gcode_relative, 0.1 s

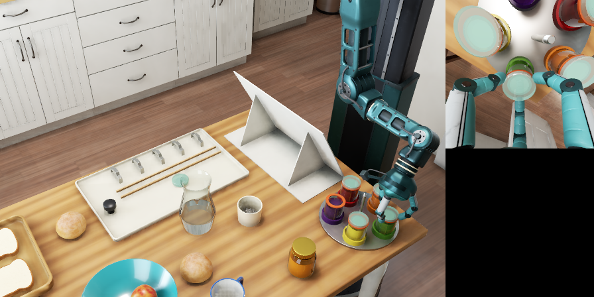R 215 297 89, 0 0 -100, -100 4 0, 50, tips 0 -34 152, 28 16 152, -29 17 152. Base. Camera 1231 662 1155, -53 -55 -65, -72 69 0

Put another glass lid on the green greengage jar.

G91 G1 X-0.2 Y-0.1 Z1.0 A0.0 B0.0 C0.0 S51.0
M100 (thumb) 0.0 -2.2 0.5
M100 (index) 2.2 1.1 0.5
M100 (middle) -2.1 2.1 0.5
